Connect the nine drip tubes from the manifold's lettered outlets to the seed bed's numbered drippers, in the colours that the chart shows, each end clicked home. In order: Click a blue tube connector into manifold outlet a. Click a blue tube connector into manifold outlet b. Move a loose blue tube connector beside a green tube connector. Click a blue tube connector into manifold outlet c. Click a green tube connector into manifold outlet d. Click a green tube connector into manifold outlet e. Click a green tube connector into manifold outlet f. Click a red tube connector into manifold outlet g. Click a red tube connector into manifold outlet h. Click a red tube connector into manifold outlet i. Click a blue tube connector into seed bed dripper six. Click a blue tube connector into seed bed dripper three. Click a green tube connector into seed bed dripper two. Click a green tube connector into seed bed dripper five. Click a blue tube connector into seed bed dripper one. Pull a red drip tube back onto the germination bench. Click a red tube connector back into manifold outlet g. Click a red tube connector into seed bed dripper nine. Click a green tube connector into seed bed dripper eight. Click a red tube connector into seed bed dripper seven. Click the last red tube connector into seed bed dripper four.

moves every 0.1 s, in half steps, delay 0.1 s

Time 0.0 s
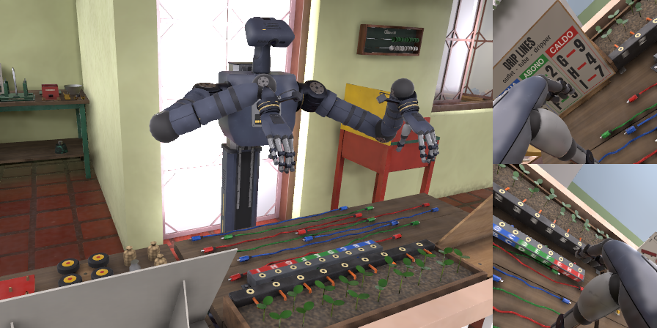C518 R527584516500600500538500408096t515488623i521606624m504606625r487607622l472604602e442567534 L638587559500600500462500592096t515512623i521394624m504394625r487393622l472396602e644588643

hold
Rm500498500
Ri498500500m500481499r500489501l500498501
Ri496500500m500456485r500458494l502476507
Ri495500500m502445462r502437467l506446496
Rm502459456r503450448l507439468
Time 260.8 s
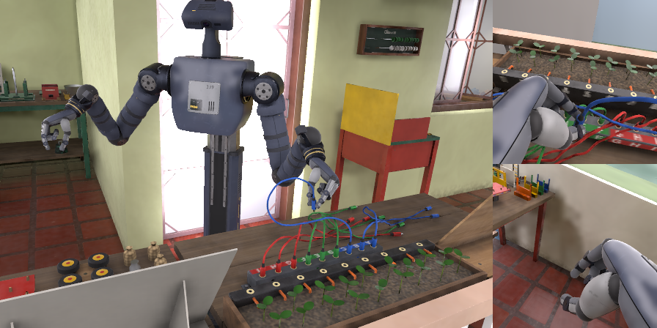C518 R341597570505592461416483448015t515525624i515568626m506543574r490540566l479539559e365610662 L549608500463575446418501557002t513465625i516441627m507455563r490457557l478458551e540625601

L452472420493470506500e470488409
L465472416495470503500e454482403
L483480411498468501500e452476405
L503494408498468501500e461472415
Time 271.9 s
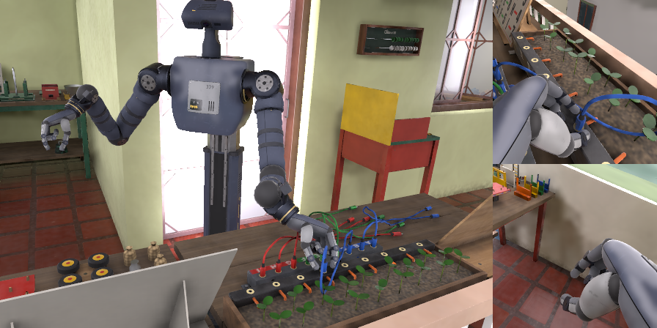C518 R341597569505592461416483448015t515525624i515568626m506543574r490540566l479539559e365610662 L551629457517571431402503480016t516475624i516432626m506456570r490459562l478460556e526615562

Lm500500502r500500503
Lm500500502r500500502
Lm500500502r500500502l501500501
L501498502t499499500
L500486508m500500502
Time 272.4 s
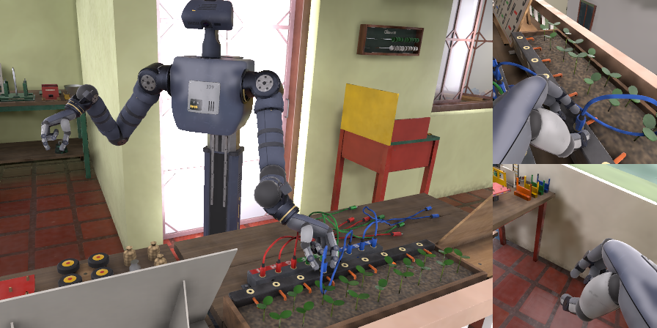C518 R341597569505592461416483448015t515525624i515568626m506543574r490540566l479539559e365610662 L551628457517571431402503480016t516475624i516432626m507456573r490459564l479461559e526615562

L498470517500502500500r500501501
L502452531505506497500
L507436544510508491500
L519428555515512488500
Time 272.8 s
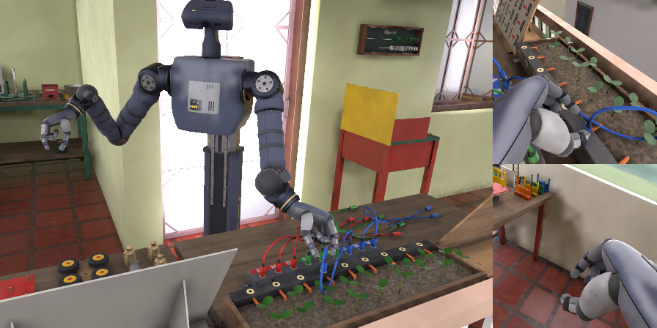C518 R341597569505592461416483448015t515525624i515568626m506543574r490540566l479539559e365610662 L551620462516572433402506483015t515474624i516432626m507456574r490460566l479460559e527616564

L531426564521516486500e551502520
L543432569523518486500e564500522
L552440571523518484500e565498528
L559450573521518484500e569496533
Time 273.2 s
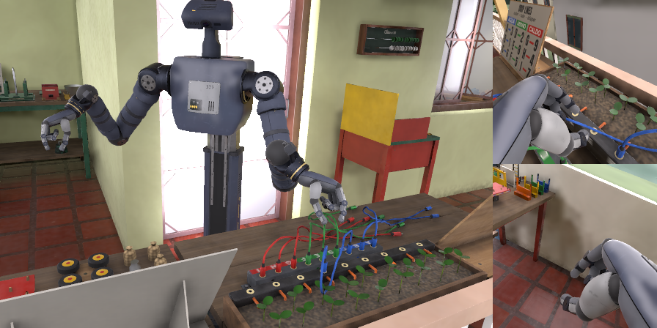C518 R341597569505592461416483448015t515525624i515568626m506543574r490540566l479539559e365610662 L559605476517580442402518497015t515474624i516432626m507456574r490460566l479460559e537617569

L565458574521516484500e572492539
L569464573523516484500e572490545
L573470572523518486500e570486552
L575478571521518486500e567486559
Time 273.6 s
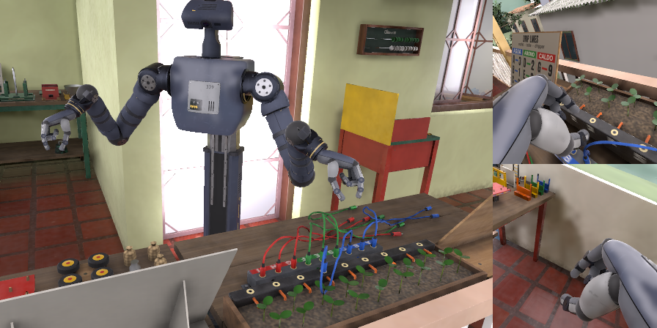C518 R341597569505592461416483448015t515525624i515568626m506543574r490540566l479539559e365610662 L573596493520586453405529513015t515474624i516432626m507456574r490460566l479460559e553615577

L577482571521516484500e561486567
L579486570521516484500e552484571
L580490568521516484500e545484575
L580496568521516484500
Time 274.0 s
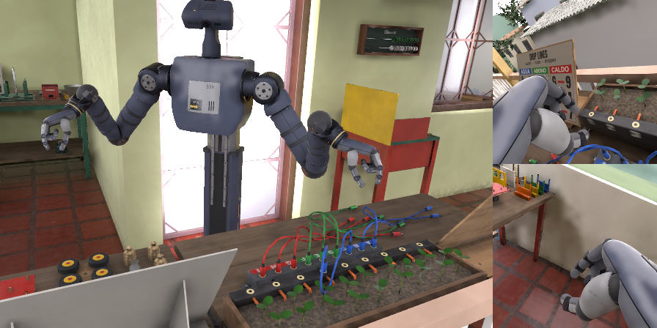C518 R341597569505592461416483448015t515525624i515568626m506543574r490540566l479539559e365610662 L591593509524590464412536531015t515474624i516432626m507456574r490460566l479460559e566612592

L582500567521516484500
L582504567521516484500
L581508565521516484500
L583512565523518484500e512480577
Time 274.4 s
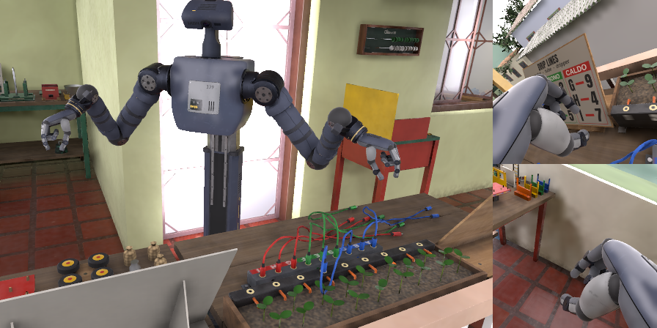C518 R341597569505592461416483448015t515525624i515568626m506543574r490540566l479539559e365610662 L609593524531592475422539548015t515474624i516432626m507456574r490460566l479460559e572609609

L583514563523518484500e512476577
L583518563521516484500e505476573
L583522563519516485500e501476568
L582526561521516484500e502472564
